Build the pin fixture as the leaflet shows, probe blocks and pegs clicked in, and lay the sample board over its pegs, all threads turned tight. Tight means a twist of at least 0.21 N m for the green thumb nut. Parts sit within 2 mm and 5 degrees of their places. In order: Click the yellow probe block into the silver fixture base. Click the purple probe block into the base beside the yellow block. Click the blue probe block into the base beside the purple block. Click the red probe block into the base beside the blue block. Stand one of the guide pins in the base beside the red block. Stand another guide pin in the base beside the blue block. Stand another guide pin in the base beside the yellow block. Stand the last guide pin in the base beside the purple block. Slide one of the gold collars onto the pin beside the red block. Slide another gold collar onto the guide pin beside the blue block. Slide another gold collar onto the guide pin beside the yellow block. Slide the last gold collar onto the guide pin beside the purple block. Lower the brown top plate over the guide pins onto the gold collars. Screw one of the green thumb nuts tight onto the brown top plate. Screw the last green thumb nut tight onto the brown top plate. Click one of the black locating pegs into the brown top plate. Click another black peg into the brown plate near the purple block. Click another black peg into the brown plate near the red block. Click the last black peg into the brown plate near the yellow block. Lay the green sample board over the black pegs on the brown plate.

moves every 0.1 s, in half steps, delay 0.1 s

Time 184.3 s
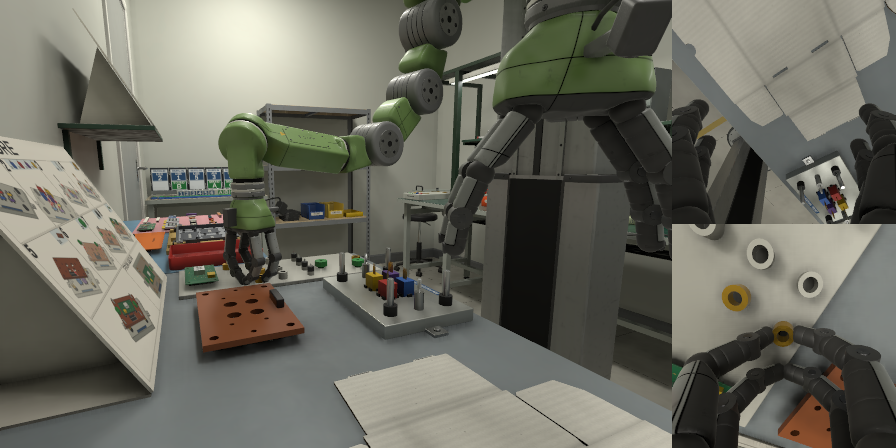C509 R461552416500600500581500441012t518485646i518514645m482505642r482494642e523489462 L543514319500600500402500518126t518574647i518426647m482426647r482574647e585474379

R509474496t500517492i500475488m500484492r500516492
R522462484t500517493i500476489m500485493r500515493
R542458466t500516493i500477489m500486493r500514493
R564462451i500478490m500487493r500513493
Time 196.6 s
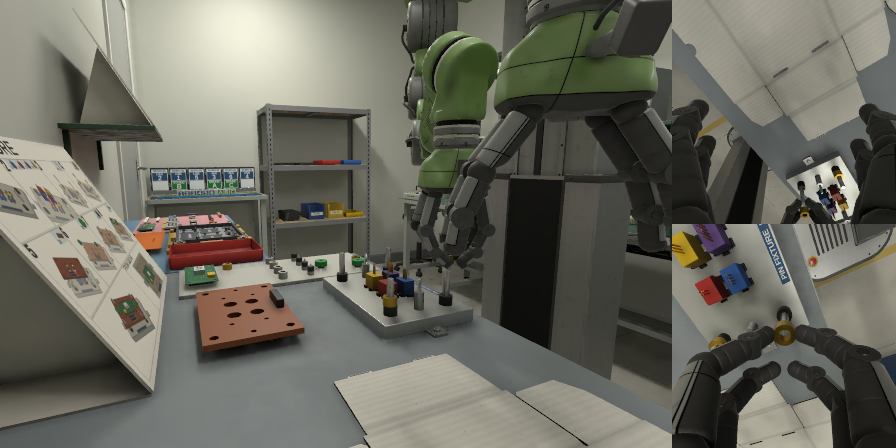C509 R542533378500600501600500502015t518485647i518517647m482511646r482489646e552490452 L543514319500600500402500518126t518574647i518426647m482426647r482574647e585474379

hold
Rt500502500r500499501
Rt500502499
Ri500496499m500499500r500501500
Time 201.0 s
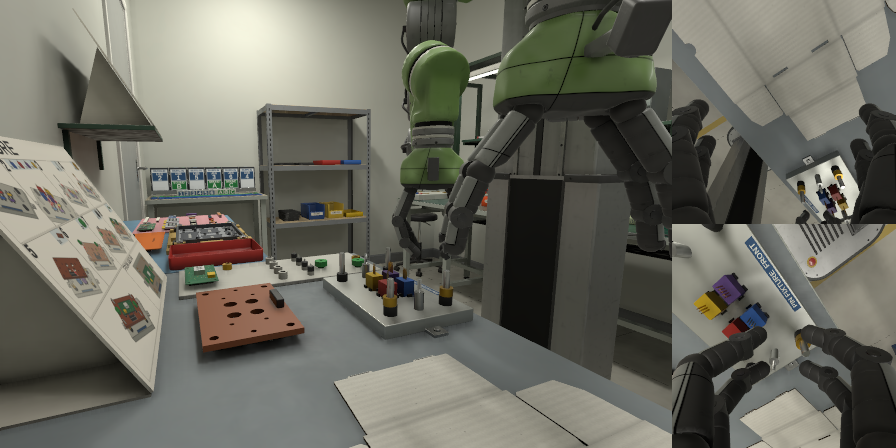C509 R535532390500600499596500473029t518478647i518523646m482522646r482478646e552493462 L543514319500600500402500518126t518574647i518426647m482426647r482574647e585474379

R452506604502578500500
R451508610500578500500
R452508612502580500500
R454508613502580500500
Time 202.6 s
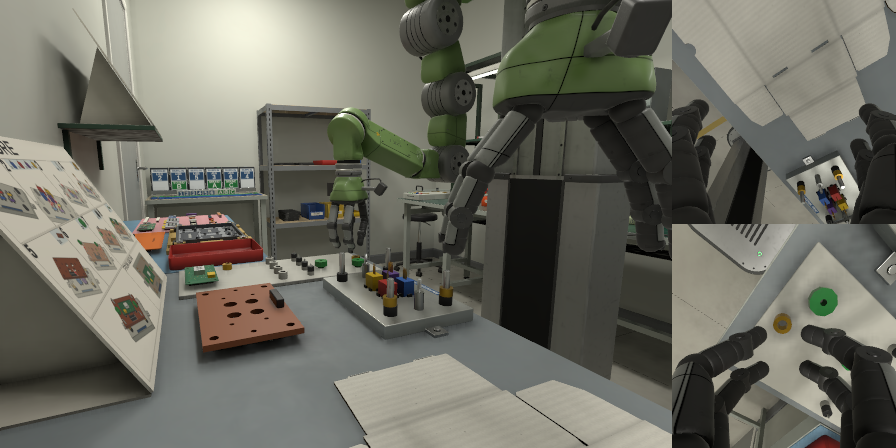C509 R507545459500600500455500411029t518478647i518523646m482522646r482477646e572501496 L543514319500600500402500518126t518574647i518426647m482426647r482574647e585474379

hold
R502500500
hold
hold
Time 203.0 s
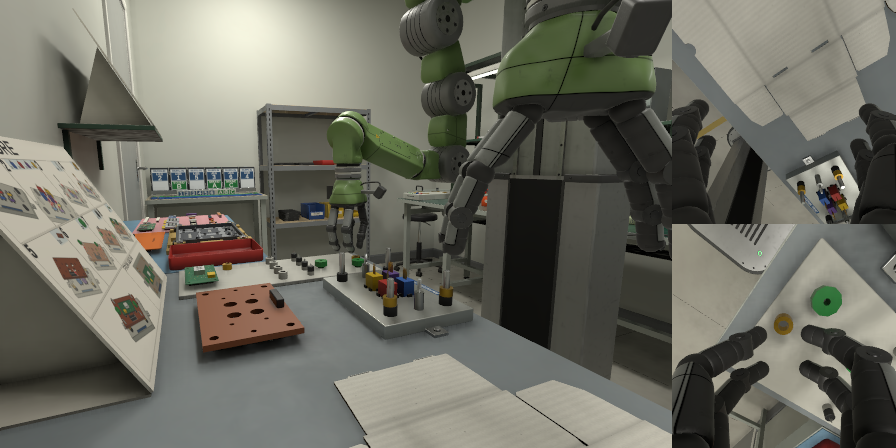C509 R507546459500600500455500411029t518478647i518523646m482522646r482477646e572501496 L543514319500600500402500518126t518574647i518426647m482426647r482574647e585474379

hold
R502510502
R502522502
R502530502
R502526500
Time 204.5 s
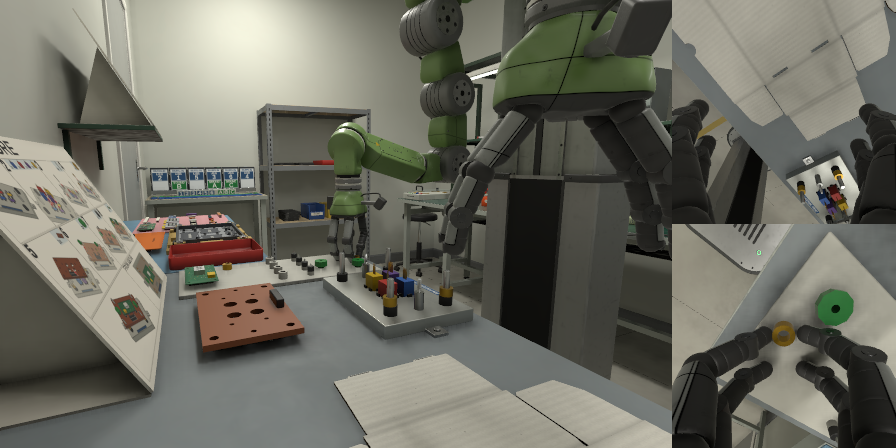C509 R507552459500600500455500411020t518484646i518519646m482518646r482481646e573501496 L543514319500600500402500518126t518574647i518426647m482426647r482574647e585474379

Ri500498499m500498499r500502499
Rt500509496i500487495m500488495r500512495
Rt500517493i500477490m500478490r500522490
Rt500520491i500473487m500475488r500525488
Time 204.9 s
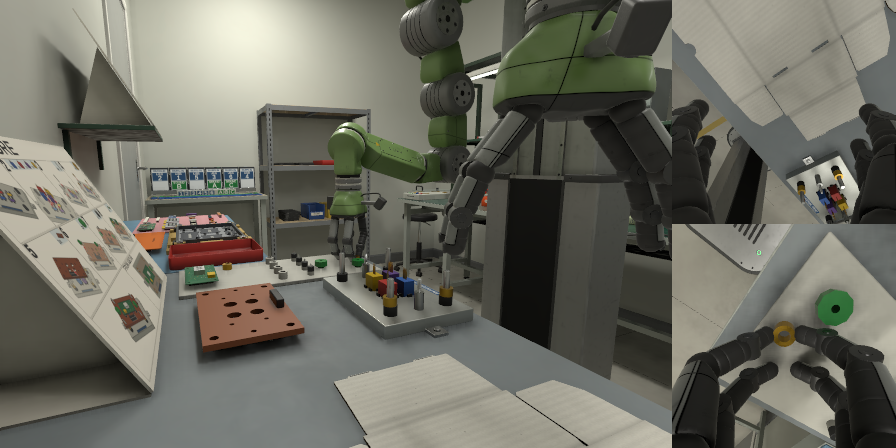C509 R507552459500600500455500411013t518486646i518515646m482506642r482494642e573501496 L543514319500600500402500518126t518574647i518426647m482426647r482574647e585474379

Rm500483491r500516491
R500490498i500474488m500485493r500515493
R499476494t500516493i500477490m500488494r500512494
R497462477500498500500t500514494i500479491m500490495r500511495
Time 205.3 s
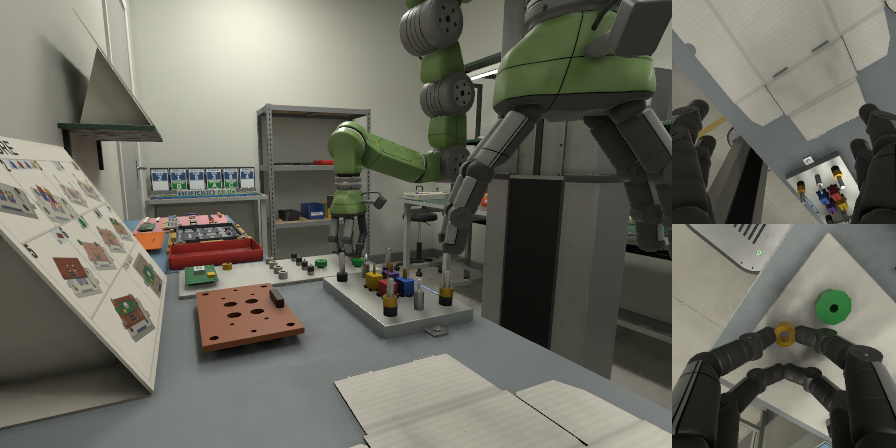C509 R507550458500600500455500411013t518487646i518516646m482505642r482494642e572501496 L543514319500600500402500518126t518574647i518426647m482426647r482574647e585474379

R494456456500494500500t500513495i500481492m500491496r500509496
R489454432500490500500t500512495i500483493m500493497r500507497
R485456413500486500500t501511496i500484494m500495498r500506498
R483458402500484500500t501509496i500486495m500496498r500504498
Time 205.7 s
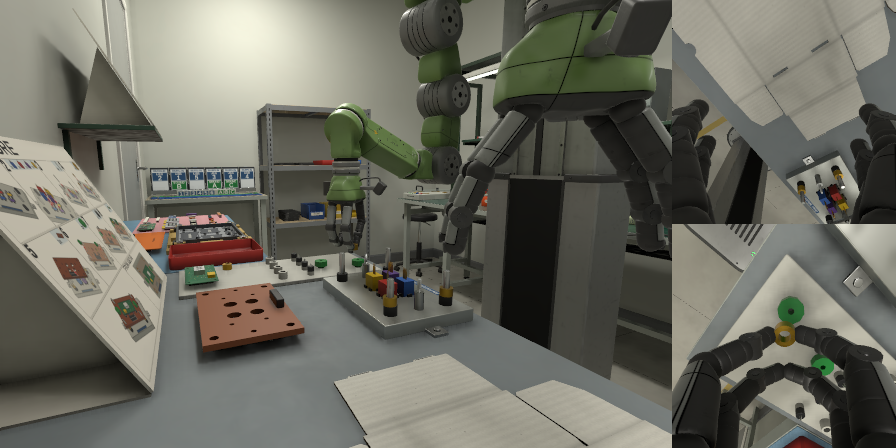C509 R505542448499600500459500409013t518487646i518516646m482506643r482494643e566502493 L543514319500600500402500518126t518574647i518426647m482426647r482574647e585474379

R484460400498484500500t500508497i500488496m500498499r500502499
R483462402498486500500t500507497i500490497m500499500r500501500
R485464404498484500500i500491497m500501500r500500501
R487472413498486500500t500506498i500492498m500501501r500499501
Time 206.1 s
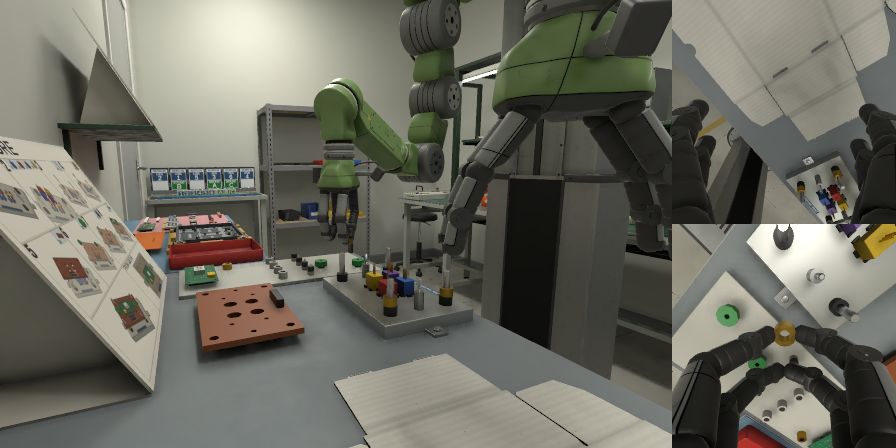C509 R501534427499600501469500405014t518486646i518516646m482507643r482493643e552500482 L543514319500600500402500518126t518574647i518426647m482426647r482574647e585474379

R488486426498490500500t500505498m500502500r500499500
R491502449t500504499i500493498m500502501r500498500
R496516474498498500500t500503499i500494498m500503501r500497501
R499518494i500495498r500497501
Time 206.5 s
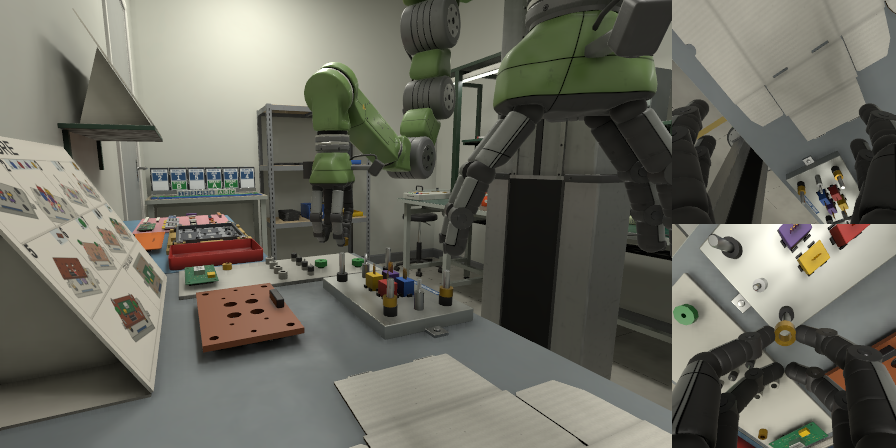C509 R499533413500600501475501403015t519486647i518517647m482509644r482491644e544497470 L543514319500600500402500518126t518574647i518426647m482426647r482574647e585474379

R502510502m500502501
hold
Rt500505498i500493498m500499500r500501500
Ri500492497m500498499r500502499
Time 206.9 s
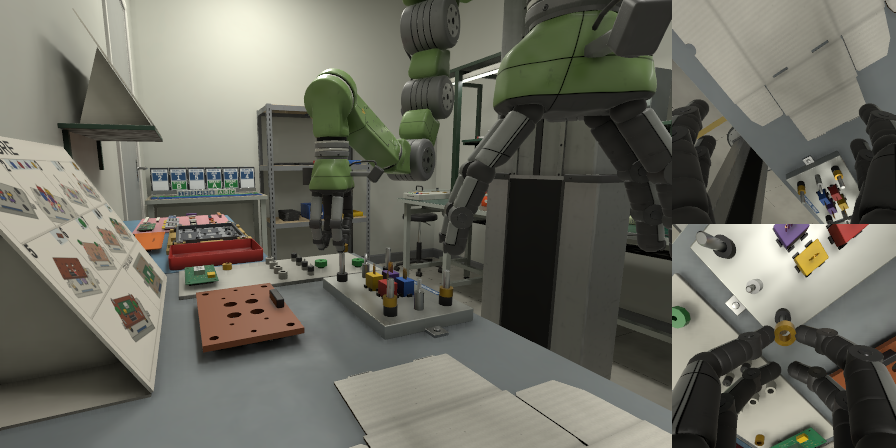C509 R499535413500600500476500403015t519486647i518517646m482511645r482489645e544498470 L543514319500600500402500518126t518574647i518426647m482426647r482574647e585474379

Rt500506498i501491497m500497499r500503499
hold
Ri501492498r500501500
Rt500505498i501493498m500501500r500499500
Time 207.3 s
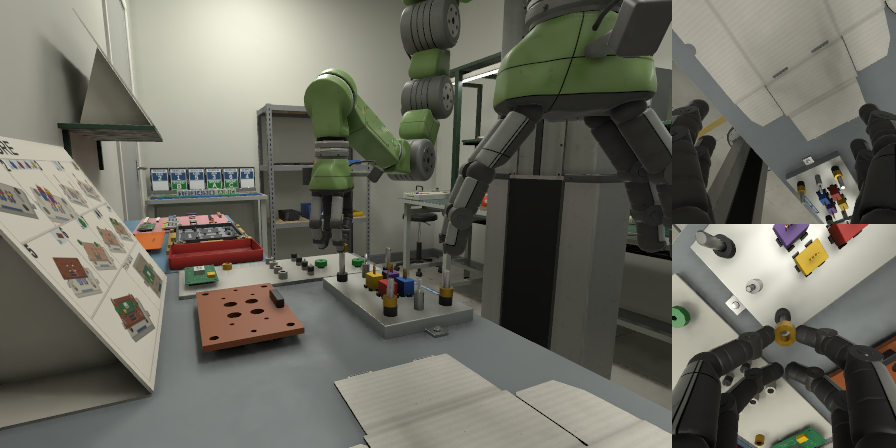C509 R499535413500600500476500403014t519486646i518516646m482508644r482492644e544498470 L543514319500600500402500518126t518574647i518426647m482426647r482574647e585474379

Rt500504499i501495499m500503501r500497501
R501500506t500503499i501496499m500504501r500496501
R501506506t500502499i501496499
R501512504i501497499m500503501r500497501
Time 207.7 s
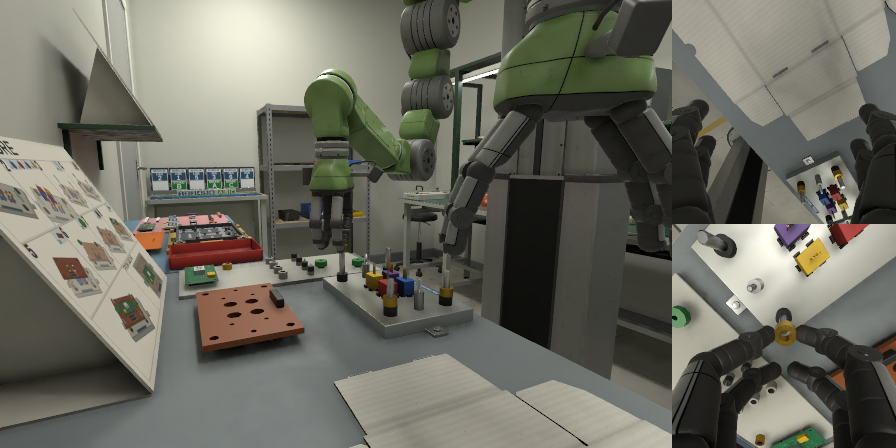C509 R499535413500600500476500403015t519486647i518517647m482511645r482489645e544498470 L543514319500600500402500518126t518574647i518426647m482426647r482574647e585474379

R500512502t500503499i501495499m500500501r500500501
Rt500507498i501490497m500495499r500505499
Rt500509497i501487495m500492497r500508497
Rt500507497i501490496m500495498r500505498
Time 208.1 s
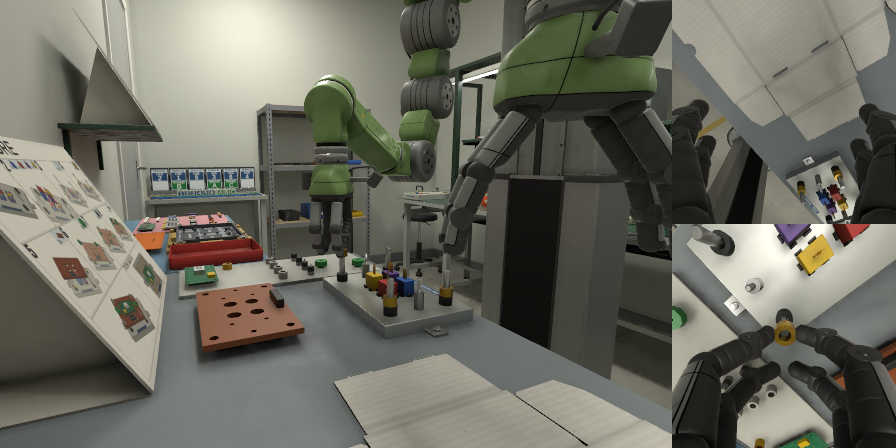C509 R499537413500600500476500403014t519486647i518517647m482510645r482490645e544499471 L543514319500600500402500518126t518574647i518426647m482426647r482574647e585474379

Rt500505498i501492497m500501500r500499500
R502506502t500503498i501495498m500504501r500496501
R502520502t500503499i501496499m500505502r500495502
R502528502t500503499i501497499
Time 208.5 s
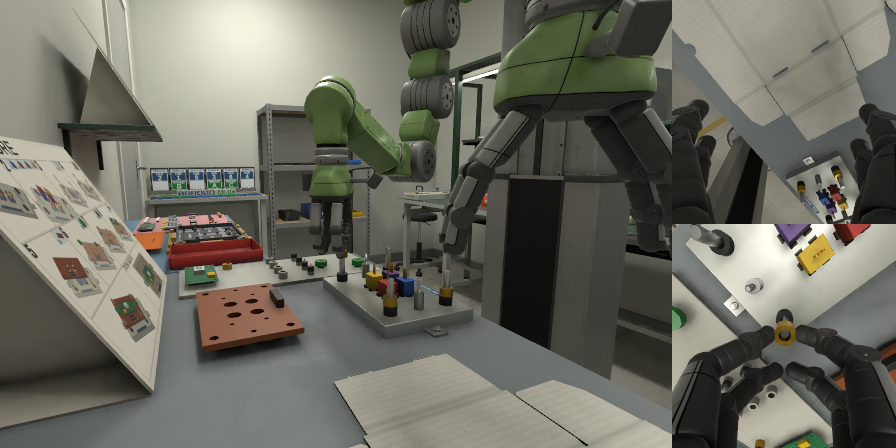C509 R499539413500600500476500403015t519486646i518517647m482510645r482490645e544499471 L543514319500600500402500518126t518574647i518426647m482426647r482574647e585474379

R502530502t500504499i501494498m500500501r500500501
R502526502t500505498i501492497m500497499r500502499
R502520502i501494498m500498499r500502499
R502512502t500504499i502495499m500501500r500499500
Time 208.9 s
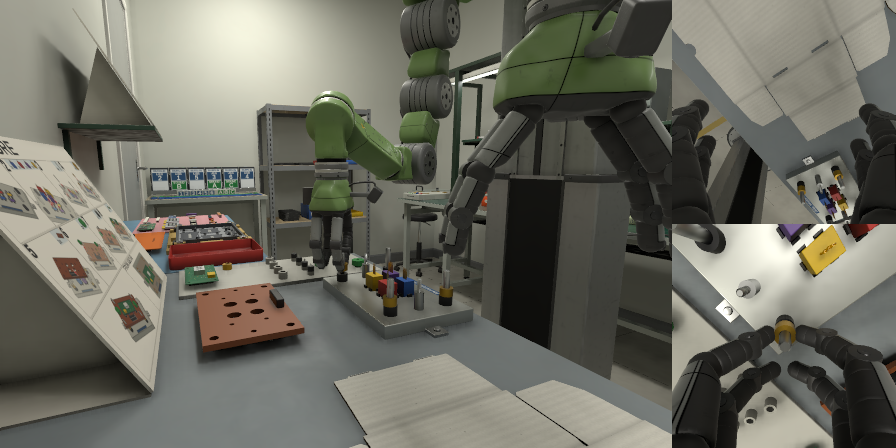C509 R499544413500600500476500403015t519486647i518517647m482510645r482490645e545500472 L543514319500600500402500518126t518574647i518426647m482426647r482574647e585474379

Rt500503499i502496499
Rt500502499i502496499m500503501r500497501
Ri501497499
Ri501497499
Rt500501500i501499500
R502500502500502500500t500501500i500499500m500499500r500501500
Rt500499500i500501500m500500499r500500499
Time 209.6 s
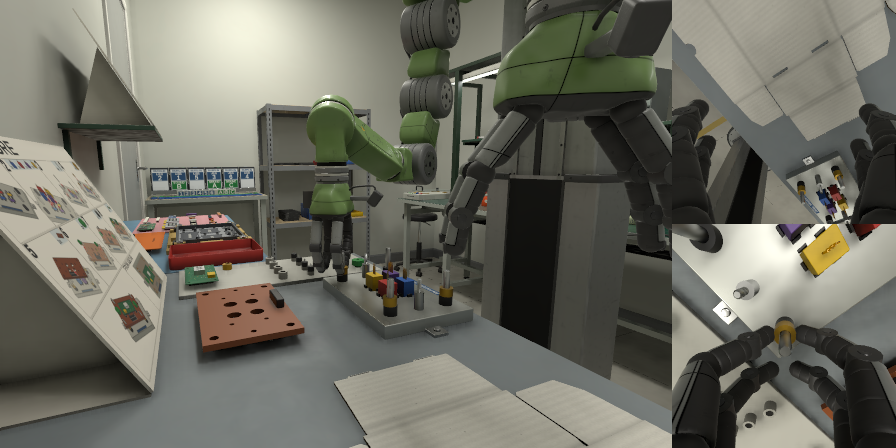C509 R499545413500600500476500403016t519485647i518517647m482512646r482487646e545501472 L543514319500600500402500518126t518574647i518426647m482426647r482574647e585474379

R502500502500500500500t500498500i500502500m500501500r500499500
Rt500497500i500503500m500503500r500497500
R500498502t500497500i500503500m500504500r500496500
R500486502t500494500i500505500m500508501r500493501
R502468502i500503500m500507501r500493501
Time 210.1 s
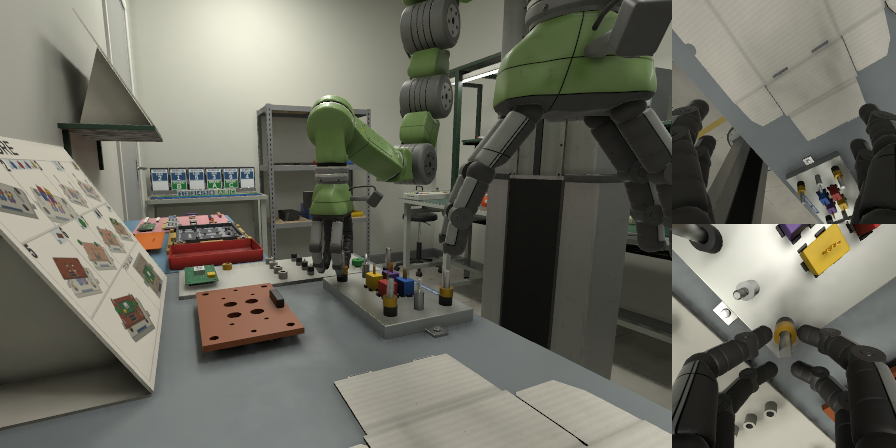C509 R499545413500600500475500403023t519482647i518521647m482515645r482485645e545500472 L543514319500600500402500518126t518574647i518426647m482426647r482574647e585474379

R499452504m500506501
R495444505
R480452508500494500500
R462468516500480500500r500499500
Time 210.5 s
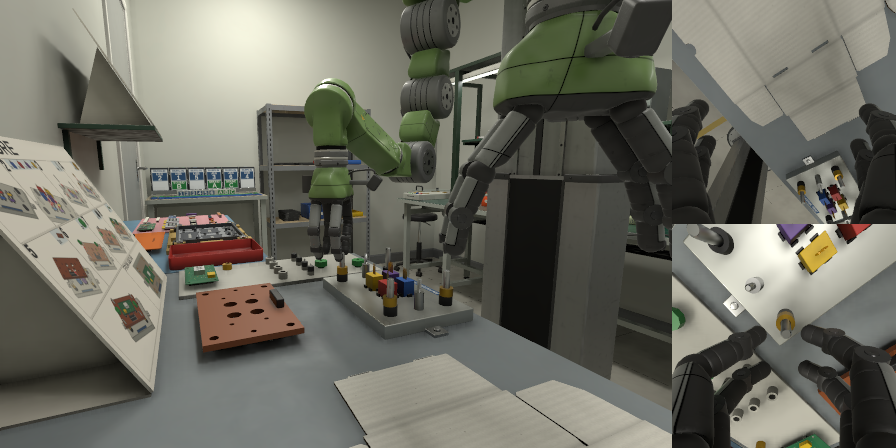C509 R498537414500600500475500403029t519477647i518523647m482521646r482479646e544499471 L543514319500600500402500518126t518574647i518426647m482426647r482574647e585474379

R455486519502458500500
R463496510502436500500
R470500506500422500500
R470502506500416500500
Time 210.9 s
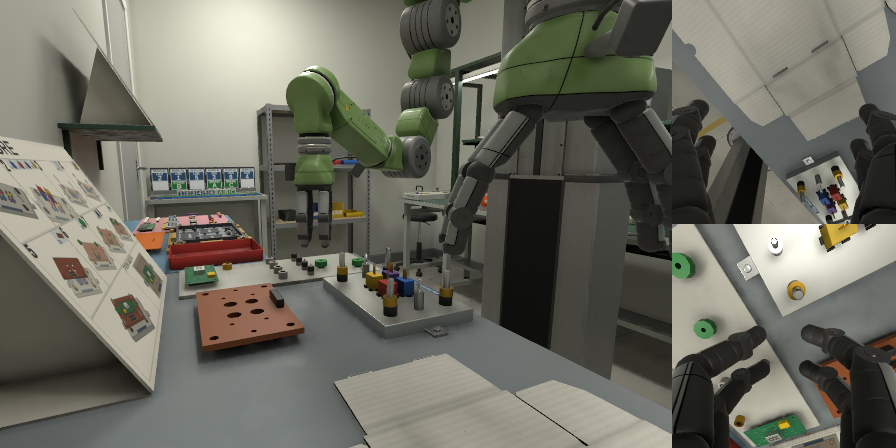C509 R490533416500600500503500400030t519477647i518523647m482522646r482478646e540496469 L543514319500600500402500518126t518574647i518426647m482426647r482574647e585474379

R465504511500416502500
R460506514500416502500
R457506517500416500500
R454506520500416500500
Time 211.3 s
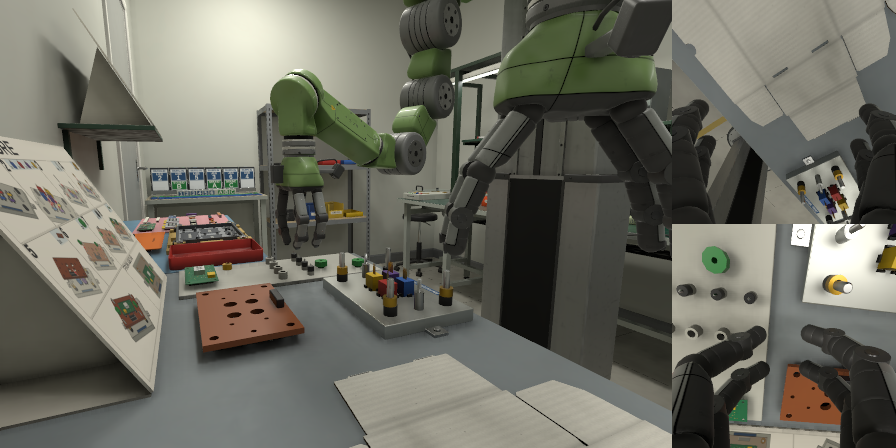C509 R483534417500600500558500419030t519477647i518523647m482522646r482478646e537494468 L543514319500600500402500518126t518574647i518426647m482426647r482574647e585474379

R456506523500416502500
R458506523500416502500
R460506524500414502500
R459506526500414500500
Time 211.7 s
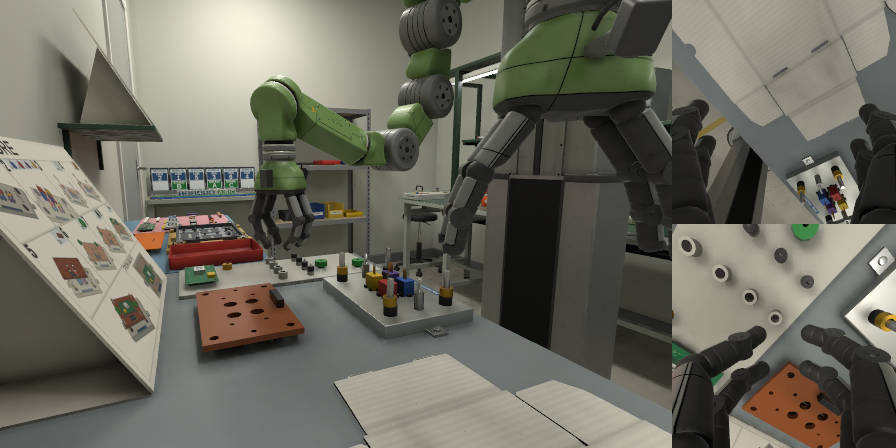C509 R473536421500600500594500466030t519477647i518523647m482522646r482478646e532492468 L543514319500600500402500518126t518574647i518426647m482426647r482574647e585474379

R461508528500416500500
R458506530500416502500
R458506534500416502500
R459506536500416502500
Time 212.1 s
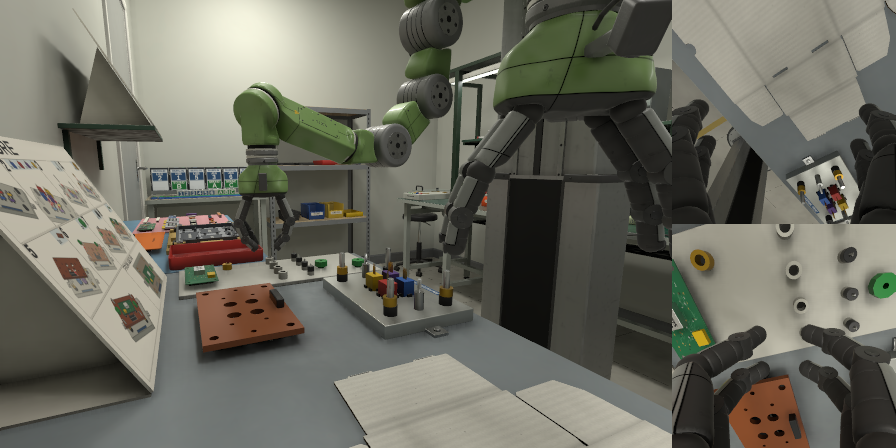C509 R464538427500600500594500534030t519477647i518523647m482522646r482478646e527489468 L543514319500600500402500518126t518574647i518426647m482426647r482574647e585474379

R462506534500416502500
R466508533500416500500
R471506530500416500500
R475504527500416502500
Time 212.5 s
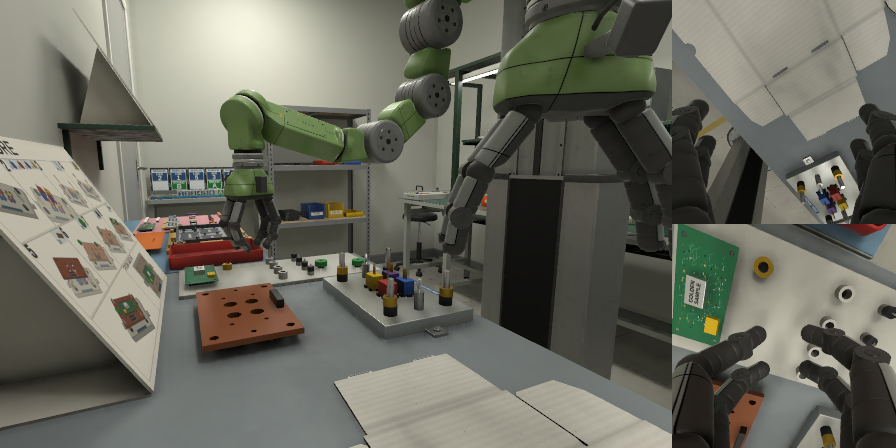C509 R456539433500600500565500576030t519477647i518523647m482522646r482478646e524487469 L543514319500600500402500518126t518574647i518426647m482426647r482574647e585474379

R476508525500426502500
R469512528500442502500
R463518527500464502500
R469528520500484500500e477484501 Le498502498
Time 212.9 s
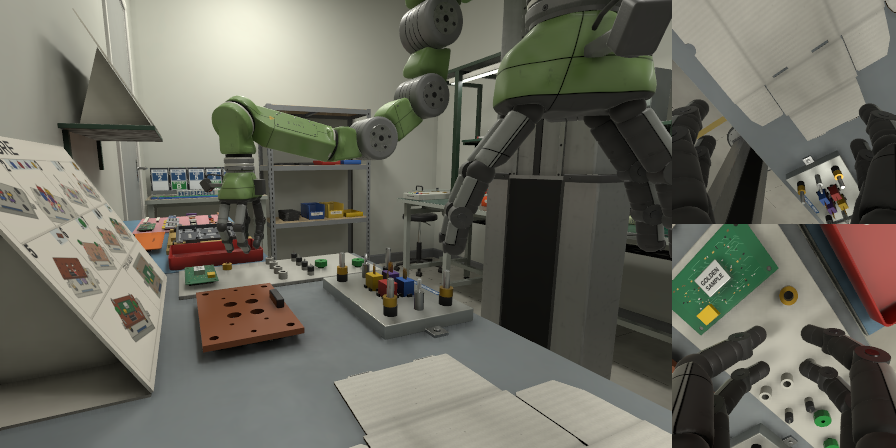C509 R450541439500600500518500598030t519477647i518523647m482522646r482478646e520486471 L543514319500600500402500518126t518574647i518426647m482426647r482574647e585474379

R481526512500496500500
R493512505
hold
hold
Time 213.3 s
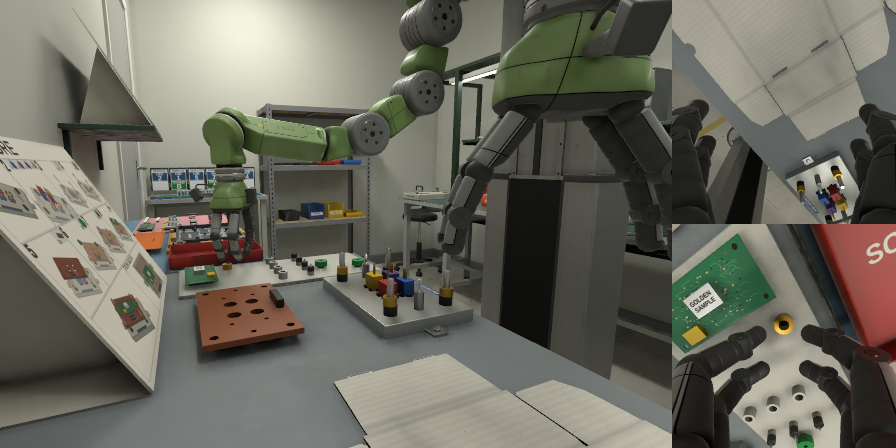C509 R445546441500600500511500599030t519477647i518523647m482522646r482478646e517484471 L542514319500600500402500518126t518574647i518426647m482426647r482574647e585475379

hold
hold
hold
R499512504e496514499
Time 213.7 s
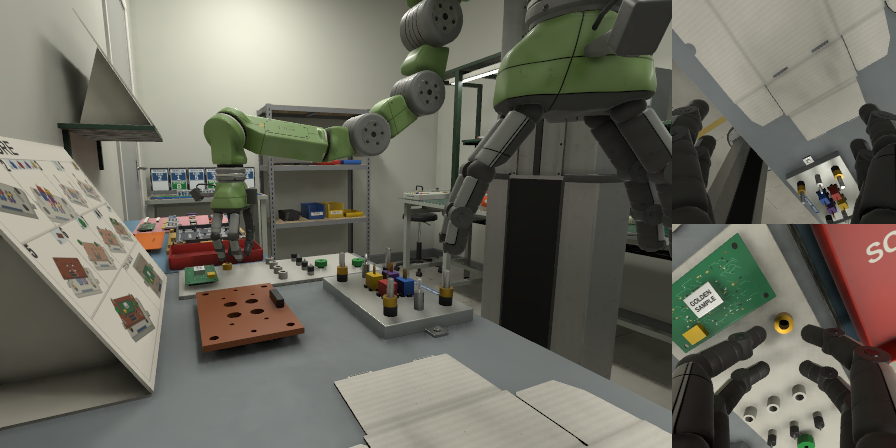C509 R446546441500600500511500599030t519477647i518523647m482522646r482478646e517484471 L543514319500600500402500518126t518574647i518426647m482426647r482574647e585475379

R499524504
R500530502
R500524502
R502518502
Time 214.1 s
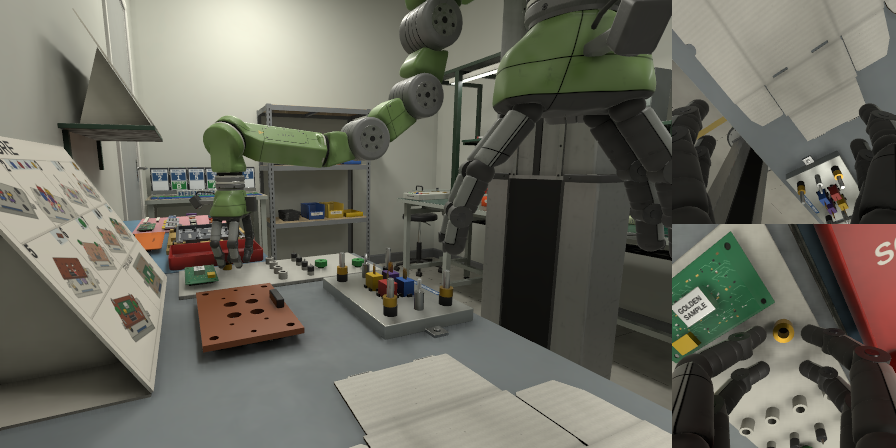C509 R445551442500600500511500599030t519477647i518523647m482522646r482478646e517486471 L543514319500600500402500518126t518574647i518426647m482426647r482574647e585475379

hold
hold
Ri500499500
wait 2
R504502501
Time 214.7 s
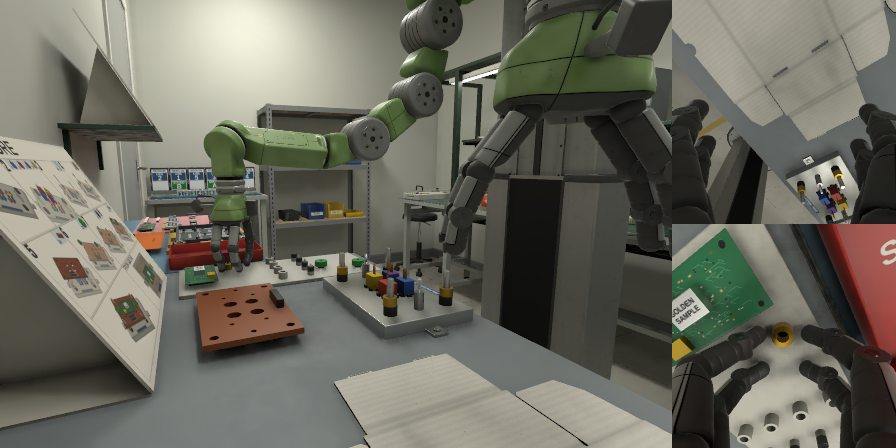C509 R445552442500600500511500599029t519477647i518523647m482522646r482478646e517486471 L543514319500600500402500518126t518574647i518426647m482426647r482574647e585475379

R504502499
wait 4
Ri500498499
hold
hold
Rt500505500i500496500m500496500r500504500
hold
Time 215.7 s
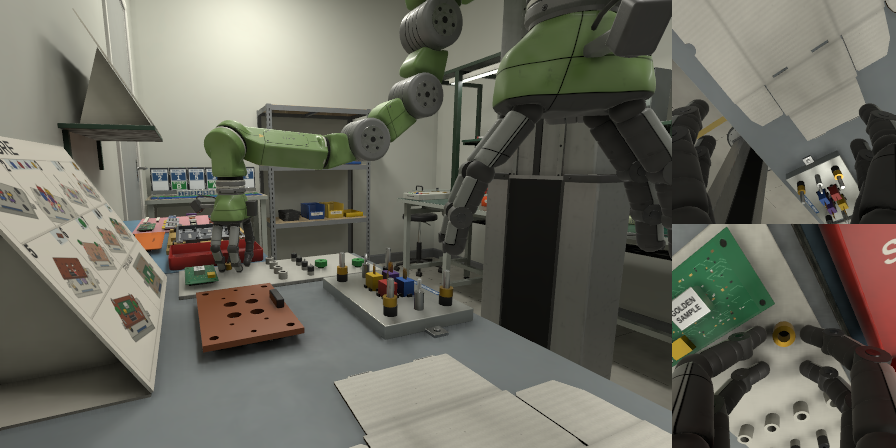C509 R445552441500600500511500599028t519478647i518522646m482522646r482478646e517486471 L543514319500600500402500518126t518574647i518426647m482426647r482574647e585475379

Rt500505500r500504500
Rt500505500i500496501m500495500r500504501
Rm500495500r500504501
Ri500496500m500495500r500503500
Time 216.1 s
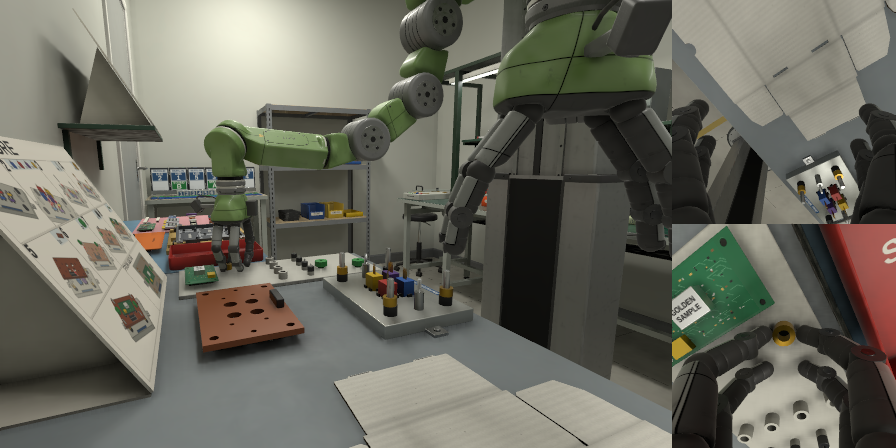C509 R445552441500600500511500599019t519483647i518518646m482521647r482482646e517486471 L543514319500600500402500518126t518574647i518426647m482426647r482574647e585475379

Rt500504498i500494498m500495498r500505498
Rt500509496i500485494m500489495r500513494
R506494501t500510496r500512495
R513476499t500513494i500479491m500486494r500515493
